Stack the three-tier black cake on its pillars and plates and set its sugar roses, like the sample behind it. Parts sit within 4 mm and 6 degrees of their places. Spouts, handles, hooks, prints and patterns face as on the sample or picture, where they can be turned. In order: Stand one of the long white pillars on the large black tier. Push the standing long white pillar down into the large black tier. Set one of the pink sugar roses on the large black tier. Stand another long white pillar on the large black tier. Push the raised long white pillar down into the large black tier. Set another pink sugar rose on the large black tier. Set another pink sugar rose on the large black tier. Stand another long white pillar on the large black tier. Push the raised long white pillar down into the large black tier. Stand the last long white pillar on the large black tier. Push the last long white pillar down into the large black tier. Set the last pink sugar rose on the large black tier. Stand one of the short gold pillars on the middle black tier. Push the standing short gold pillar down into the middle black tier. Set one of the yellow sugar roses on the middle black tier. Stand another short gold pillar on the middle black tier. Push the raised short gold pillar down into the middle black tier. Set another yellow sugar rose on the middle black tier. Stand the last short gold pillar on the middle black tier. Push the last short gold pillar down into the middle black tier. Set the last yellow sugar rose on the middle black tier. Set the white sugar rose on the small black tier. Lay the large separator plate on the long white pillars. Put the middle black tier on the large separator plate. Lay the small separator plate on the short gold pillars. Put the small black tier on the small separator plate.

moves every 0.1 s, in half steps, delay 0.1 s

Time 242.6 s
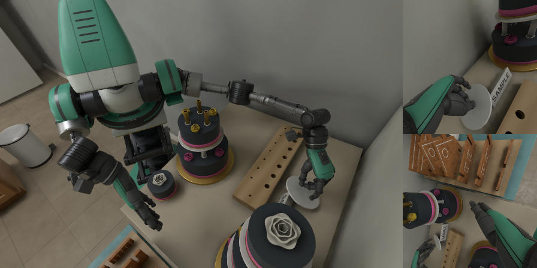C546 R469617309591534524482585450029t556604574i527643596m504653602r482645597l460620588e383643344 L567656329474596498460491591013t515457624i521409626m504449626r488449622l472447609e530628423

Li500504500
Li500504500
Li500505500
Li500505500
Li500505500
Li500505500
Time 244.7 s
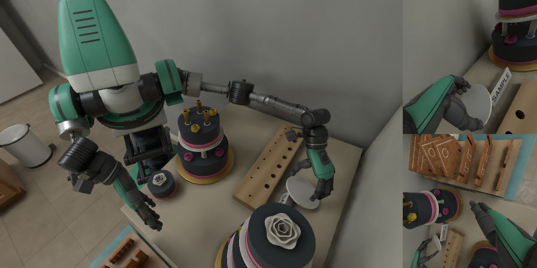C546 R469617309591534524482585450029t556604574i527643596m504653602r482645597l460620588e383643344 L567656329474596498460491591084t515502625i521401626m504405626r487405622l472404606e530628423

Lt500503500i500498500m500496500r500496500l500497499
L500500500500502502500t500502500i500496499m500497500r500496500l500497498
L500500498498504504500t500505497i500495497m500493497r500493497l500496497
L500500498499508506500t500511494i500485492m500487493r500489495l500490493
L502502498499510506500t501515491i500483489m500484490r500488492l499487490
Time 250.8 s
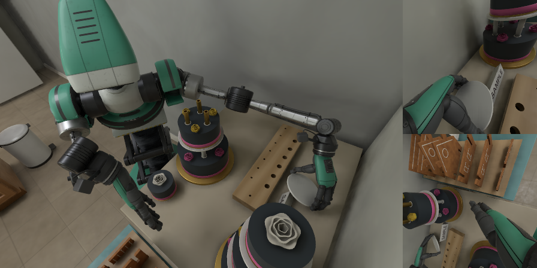C546 R469617309591534524482585450029t556604574i527643596m504653602r482645597l460620588e383643344 L568662327461592501478489597096t514518620i521389621m504389623r488391621l472396602e526627410

Lr500503501
hold
hold
L498482500
L496468500500498498500
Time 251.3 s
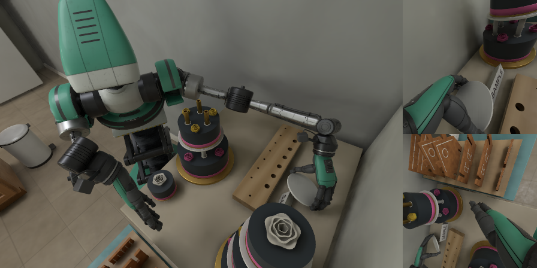C546 R469618309591534524482585450029t556604574i527643596m504653602r482645597l460620588e383643344 L568662327461592501478489597096t515519619i521390621m504389623r488392621l472396602e526627410

L492462505499496488500
L489468509500492478500
L485470511501490470500
L481468510503488466500
L479468508503490466500
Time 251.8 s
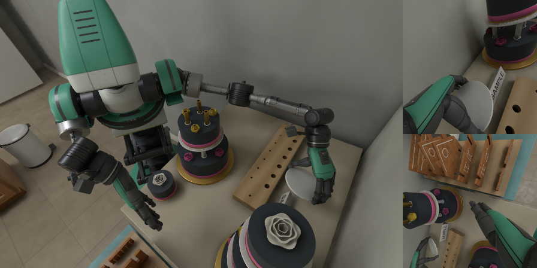C546 R469617309591534524482585450029t556604574i527643596m504653602r482645597l460620588e383643344 L566654329477597500470493595096t515519619i521390621m504389623r488392621l472396602e530628420

L479470508501490468500
L483476508502492474500
L487480507500494482500e504486526
hold
L498496502500500498500
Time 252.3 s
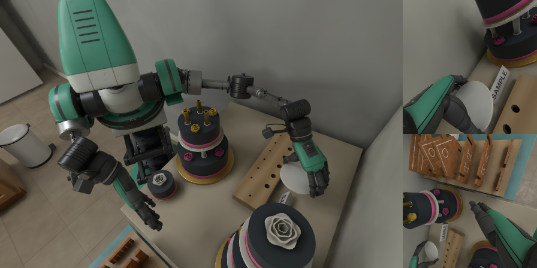C546 R469617309591534524482585450029t556604574i527643596m504653602r482645597l460620588e383643344 L563648331499600500463500593096t515519619i521390621m504389623r488392621l472396602e532626431

hold
hold
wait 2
Lt498493502i499510503m500508501
hold
L500498502
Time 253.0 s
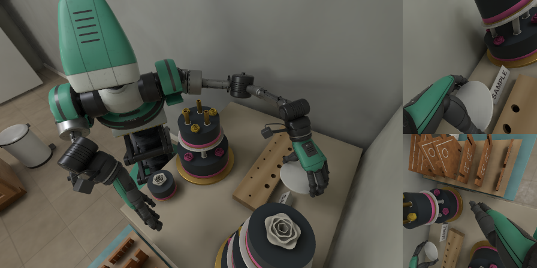C546 R469617309591534524482585450029t556604574i527643596m504653602r482645597l460620588e383643344 L563648331500600500463500593096t515519619i521390621m504389623r488392621l472396602e532625431

hold
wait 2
L500492500
L500488500
L500488500
hold
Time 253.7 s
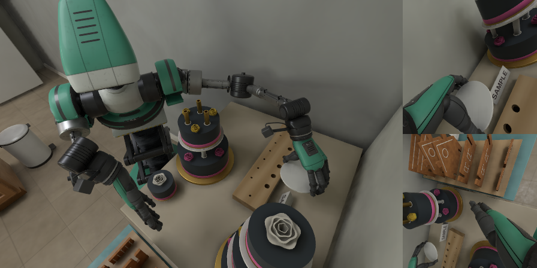C546 R469618309591534524482585450029t556604574i527643596m504653602r482645597l460620588e383643344 L563647331500600500463500593096t515519619i521390621m504390623r488393621l472396602e532625431

hold
hold
B499498503
B497491512
B494481526
B491470540
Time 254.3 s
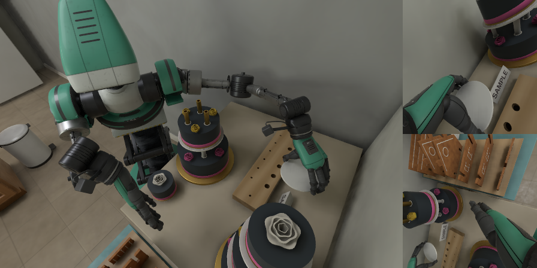C546 R470618309591534525482585450029t556604574i527643596m504653602r482645597l460620588e383643344 L563647333499600500462500592096t515519619i521390621m504390623r488393621l472396602e531625432

L494494503500500498500 B489461552
B487453562
B486448571
Lt497493502m500507502r501502500 B485444577
B484441580
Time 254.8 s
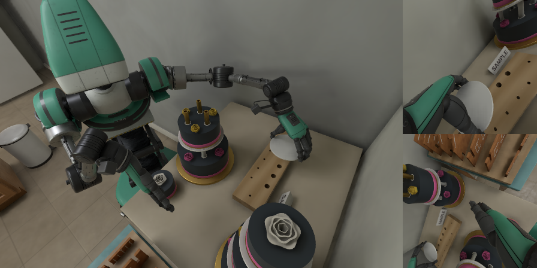C546 R473618324584534542492585448029t556604574i527643596m504653602r482645597l460620588e383643341 L561647365500600500445500583096t515519619i521390621m504390623r488393621l472396602e511625456

B484440580
Lr501503501 B485442578
B486446573
B487452565
B488460555
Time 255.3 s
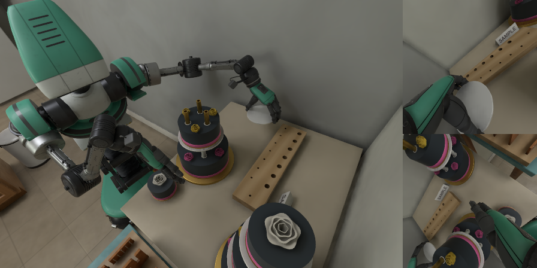C546 R474617346570534563507585448029t556604574i527643596m504653602r482645597l460620588e382643338 L547646409500600500424500565096t514520619i521390621m504390624r488393621l472396602e474625484

B490469544
B493478531
B496488516
hold
hold
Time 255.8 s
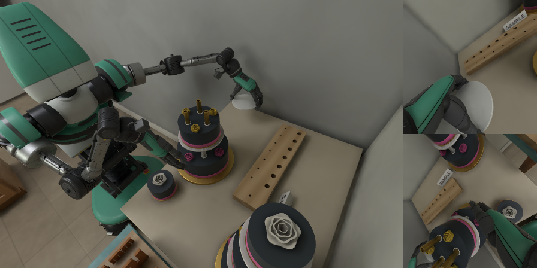C546 R472617357560534573514585449029t556604574i527643596m504653602r482645597l460620588e383643336 L536646430501600500416500554096t514520619i521390621m504390624r488393621l472396602e453625493

hold
Lt499493502m501507501r500502501
hold
hold
hold
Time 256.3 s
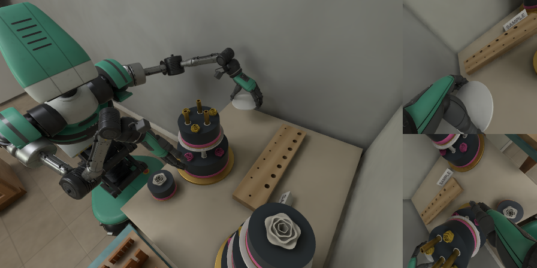C546 R472617357560534573514585449029t556604574i527643596m504653602r482645597l460620588e383643336 L536646430500600500416500554096t514520619i521390621m504390624r488393622l472396602e453625493

R500500500498500500500
R496498500492498499500e495494484
R492498501484494497500e489486469
R488498501474490498500e484474457
R486498501466488497500e481464452
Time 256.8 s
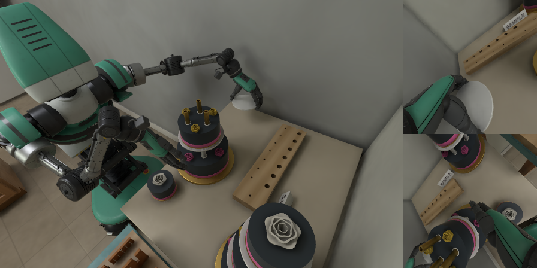C546 R472618357559537572515582445029t556604574i527643596m504653602r482645597l460620588e381641333 L536647430500600500416500554096t515520619i521390621m504390624r488393622l472396602e453625493

R486498503462488498500e477458450
R486498503462486498500e477454452 L498496500
R488498503462486498500e478448456 L500474500500502500500
R488498503462486498500e478446460 L498450498500504500500
R488498503461486496500e481450468 L495418494500508500500
